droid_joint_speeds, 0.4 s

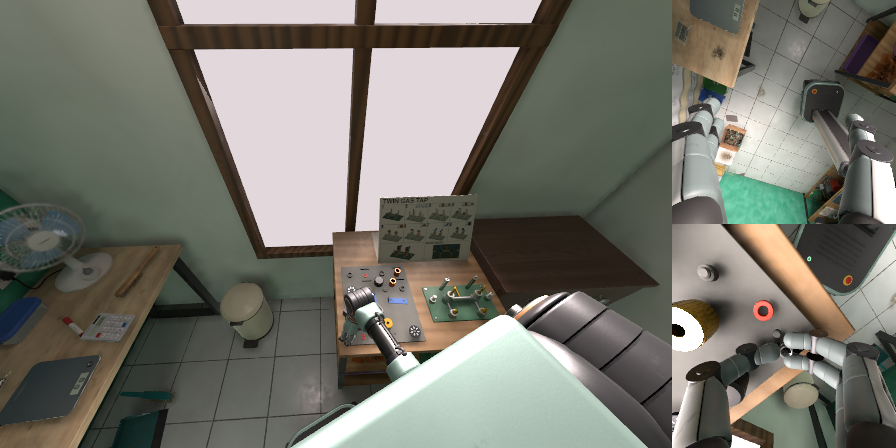R joints -9 -3 89 1 -82 -117, 348 -205 9, -3 6 -100, -45 89 7, 3, tips 0 -12 129, 12 8 131, -12 7 131. L joints 25 82 114 -87 115 -63, 389 453 521, 1 -1 -100, 0 -100 1, 126, tips 0 75 145, 12 -74 147, -12 -74 147. Torso joints 899. Base. Head -26 46. Camera 125 -33 862, 63 -30 -72, -43 -90 0

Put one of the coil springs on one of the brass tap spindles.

[-0.04, -0.01, 0.21, -0.01, -0.17, 0.00, 1.00, 0.000, 0.000, 0.000, 0.000, 0.000, 0.000, 0.000, 0.000, 0.000, 0.01, -0.01, 0.00, -0.01, 0.01, 0.00, 0.00, 0.000, 0.000, 0.000, 0.000, 0.000, 0.000, 0.000, 0.000, 0.000, 0.000, 0.000, 0.000, 0.000, 0.00, 0.00]
